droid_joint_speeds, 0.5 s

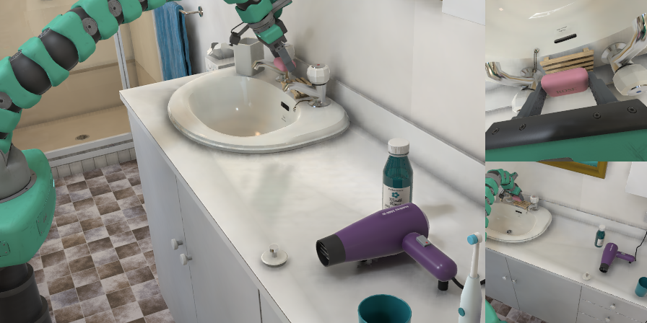R joints -4 20 -15 6 4 22 24, 767 317 128, 42 6 -91, -15 99 0, 69. Torso joints 319. Camera 428 -1320 687, 11 89 -45, 98 -16 -8

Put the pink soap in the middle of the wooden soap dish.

[-0.07, 0.08, 0.05, -0.10, -0.15, 0.06, 0.00, 0.42, -0.001]
